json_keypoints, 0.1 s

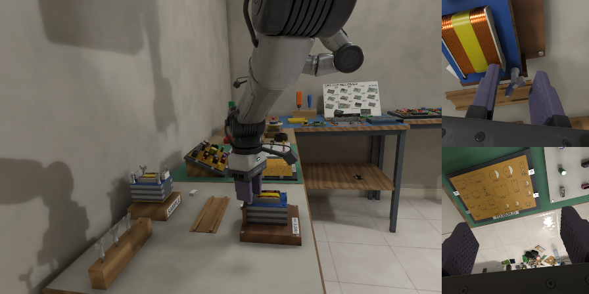R 143 -260 253, 0 0 -100, 1 -100 0, 94. L 79 272 108, 0 0 -100, 28 96 0, 36. Base. Camera -59 857 379, 32 -92 -25, -95 -31 -7
{"right": {"points": [142.4, -260.0, 373.4, 142.5, -202.8, 253.5, 143.1, -316.8, 253.3]}, "left": {"points": [79.2, 271.6, 227.5, 87.0, 298.7, 107.6, 71.3, 244.9, 107.5]}, "base": [0.0, 0.0, 0.000]}

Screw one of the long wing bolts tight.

{"right": {"points": [142.6, -259.9, 373.5, 142.7, -202.7, 253.6, 143.3, -316.7, 253.5]}, "left": {"points": [78.9, 271.4, 227.3, 71.5, 298.3, 107.3, 86.3, 244.3, 107.3]}, "base": [0.0, -0.1, 0.000]}
